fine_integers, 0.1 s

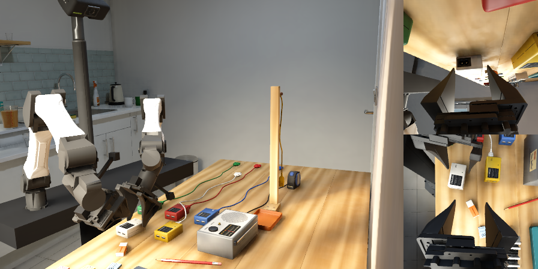R 429 -275 116, -4 54 -84, 100 6 -1, 62. L 377 -158 29, -3 -66 -75, 100 -4 0, 68. Camera 1178 -929 503, -57 80 -18, 82 57 -2
42925,-27510,11594,-18264,-19381,-5309,6244,37664,-15759,2944,18467,17725,-6938,6799

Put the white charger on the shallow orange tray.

42932,-27497,11595,-18273,-19364,-5294,6244,37734,-15668,2773,18475,17681,-6930,5039
